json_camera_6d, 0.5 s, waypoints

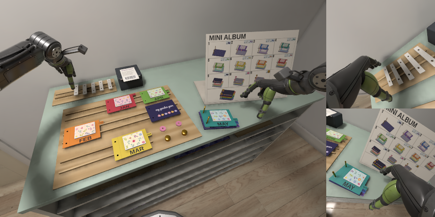R 334 -16 535, -20 71 68, -7 -70 71, 96, tips 15 -10 124, 24 102 125, 6 103 126, -10 40 66, -22 39 59. L -421 -133 662, -9 72 69, 40 66 -64, 96, tips 15 10 123, 21 -99 126, 4 -104 125, -12 -104 122, -28 -102 104. Base. Head 6 46. Camera 1270, 0 -70 -72
{"right": {"position": [0.334, -0.016, 0.535], "rotation": [-0.978, -0.097, -0.186, -0.066, -0.701, 0.710], "gripper": 0.096, "thumb": [0.015, -0.010, 0.124], "index": [0.024, 0.102, 0.125], "middle": [0.006, 0.103, 0.126], "ring": [-0.010, 0.040, 0.066], "little": [-0.022, 0.039, 0.059]}, "left": {"position": [-0.421, -0.133, 0.662], "rotation": [0.911, -0.222, 0.348, 0.404, 0.656, -0.637], "gripper": 0.096, "thumb": [0.015, 0.010, 0.123], "index": [0.021, -0.099, 0.126], "middle": [0.004, -0.104, 0.125], "ring": [-0.012, -0.104, 0.122], "little": [-0.028, -0.102, 0.104]}, "base": [0.000, 0.000, 0.000], "head": [0.100, 0.799]}

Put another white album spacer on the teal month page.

{"right": {"position": [0.412, -0.014, 0.533], "rotation": [-0.997, 0.052, -0.048, -0.071, -0.712, 0.699], "gripper": 0.096, "thumb": [0.015, -0.010, 0.124], "index": [0.024, 0.104, 0.125], "middle": [0.006, 0.104, 0.126], "ring": [-0.010, 0.040, 0.065], "little": [-0.021, 0.040, 0.059]}, "left": {"position": [-0.446, -0.123, 0.696], "rotation": [0.907, -0.227, 0.354, 0.411, 0.653, -0.636], "gripper": 0.096, "thumb": [0.015, 0.010, 0.123], "index": [0.021, -0.102, 0.125], "middle": [0.004, -0.104, 0.125], "ring": [-0.012, -0.104, 0.122], "little": [-0.028, -0.103, 0.104]}, "base": [0.000, 0.000, 0.000], "head": [0.100, 0.798]}
